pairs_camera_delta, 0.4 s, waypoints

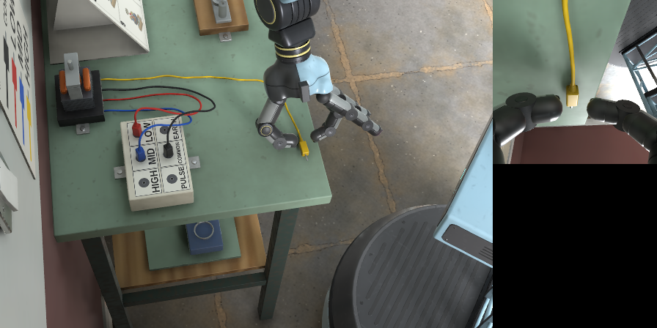R 106 -41 1316, 15 81 57, 97 -22 6, 23, tips 0 -24 158, 30 123 159, 0 22 160, -30 124 157. Camera 1142, 4 -49 -87

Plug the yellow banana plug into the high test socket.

position x=+1 y=+11 z=+10 rotation rx=+0.1 ry=-0.6 rz=+0.3 grip=-1 thumb thumb_x=+0 thumb_y=+1 thumb_z=-1 index index_x=+0 index_y=+2 index_z=-2 middle middle_x=+0 middle_y=+0 middle_z=+0 ring ring_x=+0 ring_y=+0 ring_z=+0
